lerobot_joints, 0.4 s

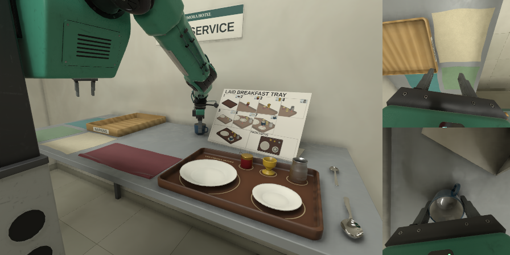R joints 60 -2 -61 31 -131 78 -87, 742 -50 32, 0 -1 -100, -89 -46 0, 71. L joints 70 87 -86 137 -114 88 -54, 371 434 242, 6 24 -97, -96 26 0, 62. Torso joints 788. Base. Camera -258 -571 335, 84 49 -25, 50 -86 0
{"right_j1.pos": 59.6, "right_j2.pos": -2.3, "right_j3.pos": -61.5, "right_j4.pos": 31.0, "right_j5.pos": -130.5, "right_j6.pos": 77.5, "right_j7.pos": -87.2, "right_grip.pos": 65, "left_j1.pos": 69.5, "left_j2.pos": 87.3, "left_j3.pos": -85.6, "left_j4.pos": 136.7, "left_j5.pos": -114.5, "left_j6.pos": 88.5, "left_j7.pos": -53.6, "left_grip.pos": 57, "t1.pos": 788.1, "forward.pos": 0.0, "left.pos": 0.0, "turn_left.pos": 0.0}

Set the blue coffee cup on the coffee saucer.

{"right_j1.pos": 59.1, "right_j2.pos": 2.8, "right_j3.pos": -59.1, "right_j4.pos": 45.3, "right_j5.pos": -131.8, "right_j6.pos": 86.1, "right_j7.pos": -82.0, "right_grip.pos": 62, "left_j1.pos": 69.6, "left_j2.pos": 87.4, "left_j3.pos": -85.5, "left_j4.pos": 136.8, "left_j5.pos": -114.4, "left_j6.pos": 88.6, "left_j7.pos": -53.6, "left_grip.pos": 57, "t1.pos": 787.1, "forward.pos": -0.1, "left.pos": 0.2, "turn_left.pos": 0.0}
